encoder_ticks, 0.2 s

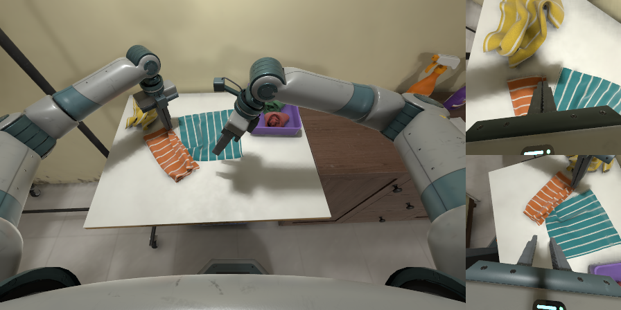R joints 68 26 -75 117 76 -78 17, 497 41 942, 0 43 -90, 94 -31 -15, 33. L joints 62 36 -65 89 67 -97 85, 656 249 858, 0 0 -100, 62 -78 -1, 2. Torso joints 733. Base. Head 0 56. Camera 128 1 1445, 56 0 -83, 0 -100 0
2824,2342,1198,3385,2908,1160,2246,33,2756,2459,1312,3058,2814,943,3011,2,733,0,0,2048,2048,2685

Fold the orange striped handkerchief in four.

2824,2342,1198,3385,2908,1161,2245,33,2754,2459,1311,3058,2811,946,3011,5,733,0,0,2048,2050,2683
